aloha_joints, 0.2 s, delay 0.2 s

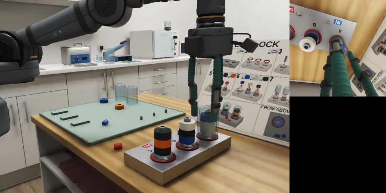R joints -14 64 63 26 -36 111 125, 532 -356 96, 1 -1 -100, 53 85 -1, 50. Torso joints 721. Base. Camera 40 -687 267, 64 74 -22, 75 -66 -2
[-0.239, 1.126, 1.092, 0.450, -0.631, 1.936, 2.187, 0.39, 0.721, 0.000, 0.000, 0.000]

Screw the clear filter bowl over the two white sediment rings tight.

[-0.242, 1.128, 1.092, 0.450, -0.632, 1.938, 2.194, 0.48, 0.721, 0.000, 0.000, 0.000]
